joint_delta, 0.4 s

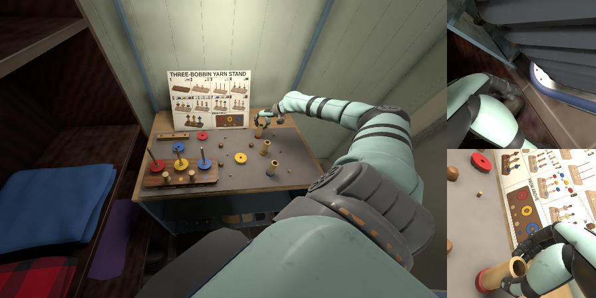R joints 14 85 -30 79 121 -41 -23, 439 -555 914, 0 0 -100, 97 25 0, 26, tips 13 20 104, 20 58 105, 5 58 105. L joints -16 14 -31 42 -37 3 38, 39 246 467, -25 13 -96, -85 44 28, 81, tips 13 10 103, 18 -89 104, 3 -90 105. Torso joints 312. Base. Head -36 48. Camera 85 -48 1436, 50 -39 -77, -58 -81 3

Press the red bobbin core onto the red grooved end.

R500500500500500500500484t500506499i500497500m500496499 Lt500500500 B500500500
